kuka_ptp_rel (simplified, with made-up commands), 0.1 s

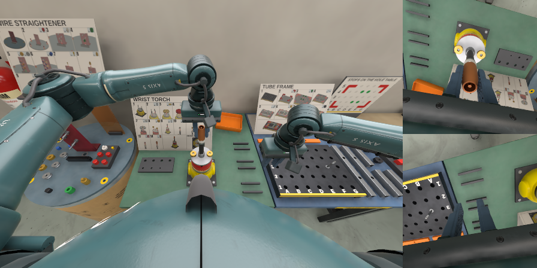R joints 72 65 -84 129 -104 87 -115, 342 -241 222, 1 -1 -100, 1 100 -1, 26. L joints 87 16 -84 98 -93 95 -98, 414 0 302, 1 0 -100, 0 100 0, 25. Torso joints 502. Base. Head 0 49. Camera 106 0 647, 66 0 -75, 0 -100 0

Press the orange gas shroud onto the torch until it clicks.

R: PTP_REL {A1 0.00, A2 0.03, A3 0.00, A4 0.09, A5 -0.03, A6 0.00, A7 0.06}
L: PTP_REL {A1 0.28, A2 0.01, A3 0.23, A4 0.08, A5 0.29, A6 0.26, A7 0.09}
L: GRIP(0.0)
